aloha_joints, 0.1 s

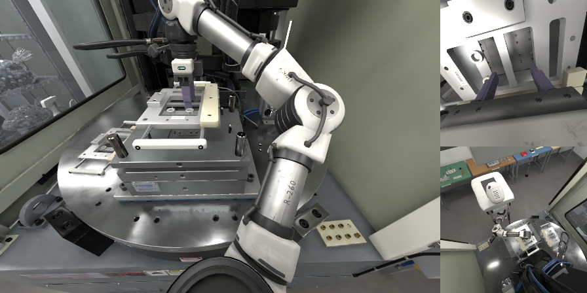R joints 37 119 -66 82 119 -114 -34, 705 95 496, 1 1 -100, 100 2 1, 67. Torso joints 685. Base. Head 0 40. Camera 257 1 685, 77 0 -64, 0 -100 0
[0.651, 2.083, -1.149, 1.429, 2.070, -1.994, -0.588, 0.61, 0.685, 0.000, 0.000, 0.000, 0.000, 0.698]

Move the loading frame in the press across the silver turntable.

[0.731, 2.094, -1.140, 1.432, 2.089, -2.003, -0.651, 0.75, 0.687, 0.000, 0.000, 0.000, 0.000, 0.698]
